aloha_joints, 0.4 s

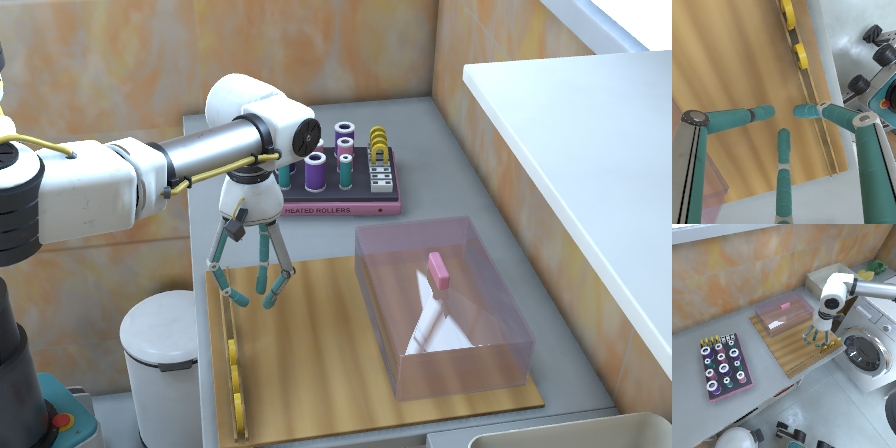R joints 91 115 -100 119 -96 81 89, 236 -512 914, -1 0 -100, -10 100 0, 24, tips 0 -18 199, 16 9 200, -16 9 199. Torso joints 384. Base. Camera -328 -1226 1678, 58 57 -58, 71 -71 0
[1.593, 2.014, -1.750, 2.078, -1.669, 1.421, 1.547, 0.14, 0.000, -0.018, 0.199, 0.016, 0.009, 0.200, -0.016, 0.009, 0.199, 0.384, 0.000, 0.000, 0.000]

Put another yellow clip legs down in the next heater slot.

[1.658, 2.223, -1.805, 2.111, -1.709, 1.435, 1.553, 0.14, 0.000, -0.018, 0.199, 0.016, 0.010, 0.200, -0.015, 0.008, 0.199, 0.386, 0.000, 0.000, 0.000]
